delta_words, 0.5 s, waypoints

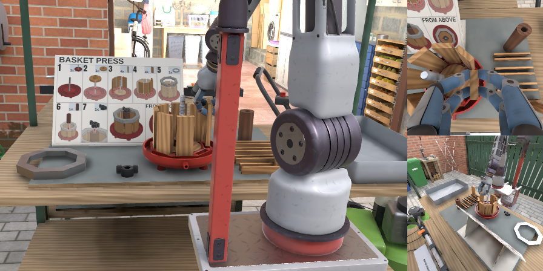R 31 288 1152, -8 85 52, 99 0 16, 7, tips 18 -13 145, 18 10 145, -18 10 145, -18 -13 145. Base. Camera 472, 2 31 95, 100 -5 0

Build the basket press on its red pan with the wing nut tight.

R right 1 down 9 tipaway 1 tipleft 1 close 7t500531481i500458468m500457467r500543469 B500500500
